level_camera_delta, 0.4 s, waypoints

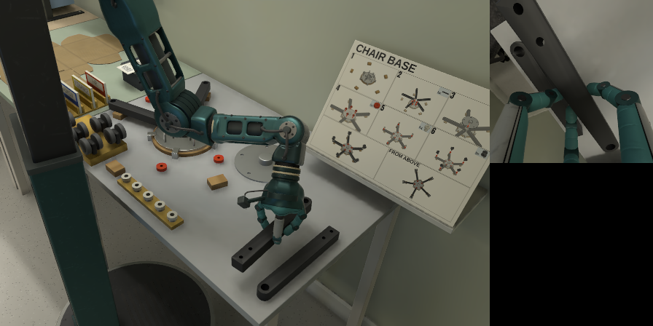R 107 775 738, 0 100 0, 19 0 98, 34, tips 0 -21 150, 30 17 153, -17 10 150. Base. Camera 1640, 2 61 79, 100 -4 0

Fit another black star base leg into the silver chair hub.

R510470590500467501485t500506498i480488492m509495496 B500500500
